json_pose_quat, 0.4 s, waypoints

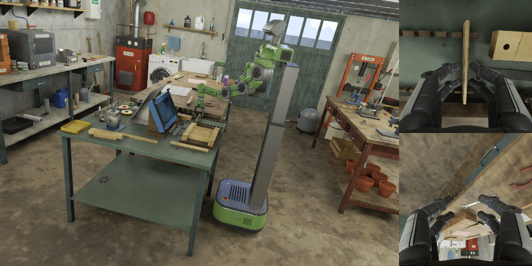R 241 -621 254, 27 -33 -91, 77 64 0, 48, tips 18 -32 147, 18 32 146, -18 32 146, -18 -32 146. L 526 -142 40, 0 0 -100, 100 0 0, 12, tips 18 14 146, 18 -14 146, -18 -14 147, -18 14 146. Base. Camera 148 2055 833, 14 -91 -39, -97 -21 14
{"right": {"position": [0.241, -0.621, 0.254], "rotation": [0.197, 0.412, 0.885, -0.093], "gripper": 0.048, "thumb": [0.018, -0.032, 0.147], "index": [0.018, 0.032, 0.146], "middle": [-0.018, 0.032, 0.146], "ring": [-0.018, -0.032, 0.146]}, "left": {"position": [0.526, -0.142, 0.040], "rotation": [0.002, -0.706, -0.708, 0.000], "gripper": 0.012, "thumb": [0.018, 0.014, 0.146], "index": [0.018, -0.014, 0.146], "middle": [-0.018, -0.014, 0.147], "ring": [-0.018, 0.014, 0.146]}, "base": [0.000, 0.000, 0.000]}

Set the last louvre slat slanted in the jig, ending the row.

{"right": {"position": [0.240, -0.621, 0.254], "gripper": 0.049}, "left": {"position": [0.522, -0.141, 0.034], "rotation": [0.001, -0.706, -0.708, -0.001], "gripper": 0.013}}
